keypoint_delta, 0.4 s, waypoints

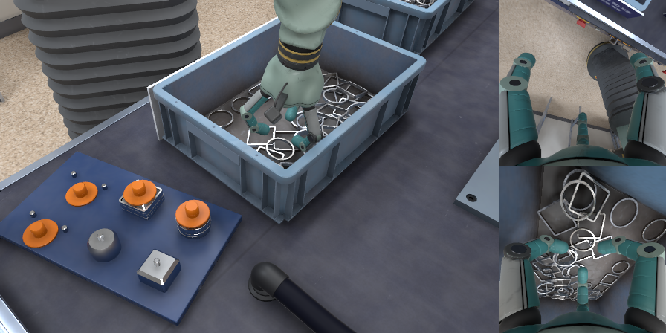R 55 478 531, -8 99 7, -61 -10 78, 48, tips 0 -32 133, 28 16 133, -28 16 133. L 97 168 1255, 0 100 0, 22 0 -98, 142, tips 0 82 147, 71 -41 147, -71 -41 147. Base. Camera 546, 0 73 69, 100 0 0

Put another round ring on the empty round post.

R497546504502500496497499503t500499500i500500500m500500500 L500500500
